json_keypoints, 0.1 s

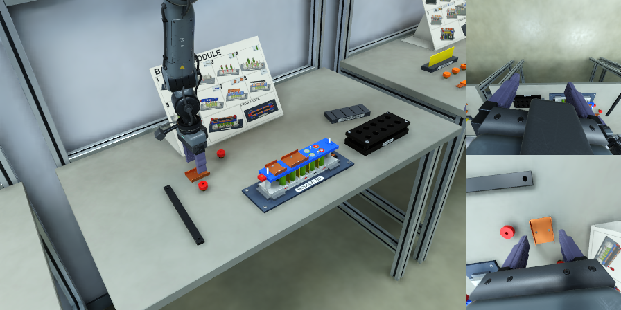R -130 -581 45, 0 0 -100, -98 -22 0, 60. L 319 -39 328, 0 0 -100, 0 -100 0, 94. Base. Camera 794 -750 747, -77 24 -59, 35 93 -8
{"right": {"points": [-129.7, -580.7, 165.4, -90.9, -572.1, 45.3, -168.8, -589.3, 45.4]}, "left": {"points": [318.6, -39.0, 448.3, 318.6, -96.0, 328.2, 318.5, 18.0, 328.3]}, "base": [0.0, 0.0, 0.000]}

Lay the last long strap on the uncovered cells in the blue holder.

{"right": {"points": [-129.5, -580.4, 160.4, -90.8, -572.0, 40.2, -168.8, -589.3, 40.5]}, "left": {"points": [318.5, -39.2, 448.3, 318.5, -96.2, 328.2, 318.4, 17.8, 328.3]}, "base": [0.0, -0.1, 0.000]}
